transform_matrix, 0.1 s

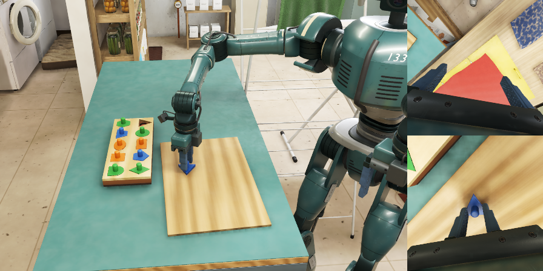R 491 -335 34, 0 -1 -100, -90 -43 1, 30. L 480 254 240, 0 0 -100, 0 100 0, 110. Base. Camera 1133 421 755, -58 -62 -53, -73 69 0
right matrix: 0.427 -0.904 -0.003 0.491 -0.904 -0.427 -0.012 -0.335 0.009 0.007 -1.000 0.034; gripper: 0.030
left matrix: -1.000 -0.002 0.000 0.480 -0.002 1.000 -0.001 0.254 0.000 -0.001 -1.000 0.240; gripper: 0.110
base: 0.000 0.000 0.000

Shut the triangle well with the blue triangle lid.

right matrix: 0.427 -0.904 -0.002 0.491 -0.904 -0.427 -0.012 -0.335 0.010 0.007 -1.000 0.034; gripper: 0.012
